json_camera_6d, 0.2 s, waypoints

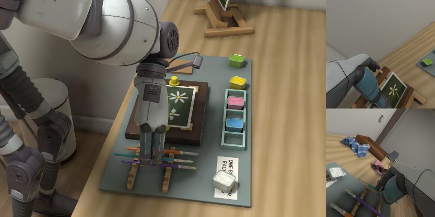R -26 102 978, -10 87 49, -8 48 -87, 2, tips 22 46 153, 34 68 155, 10 68 155. L 237 -469 1473, 1 78 63, -96 -18 23, 119, tips 21 13 152, 30 -130 154, 6 -130 154. Camera 781, -1 -78 -63
{"right": {"position": [-0.026, 0.102, 0.978], "rotation": [0.992, 0.125, -0.021, -0.080, 0.483, -0.872], "gripper": 0.002, "thumb": [0.022, 0.046, 0.153], "index": [0.034, 0.068, 0.155], "middle": [0.010, 0.068, 0.155]}, "left": {"position": [0.237, -0.469, 1.473], "rotation": [-0.291, 0.600, -0.745, -0.957, -0.175, 0.232], "gripper": 0.119, "thumb": [0.021, 0.013, 0.152], "index": [0.030, -0.130, 0.154], "middle": [0.006, -0.130, 0.154]}}

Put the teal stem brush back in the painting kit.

{"right": {"position": [-0.024, 0.126, 0.982], "rotation": [0.988, 0.123, -0.089, -0.138, 0.484, -0.864], "gripper": 0.000, "thumb": [0.023, 0.061, 0.148], "index": [0.032, 0.061, 0.152], "middle": [0.008, 0.061, 0.151]}, "left": {"position": [0.237, -0.469, 1.474], "rotation": [-0.291, 0.601, -0.745, -0.957, -0.176, 0.231], "gripper": 0.119, "thumb": [0.021, 0.013, 0.152], "index": [0.030, -0.130, 0.154], "middle": [0.006, -0.130, 0.154]}}
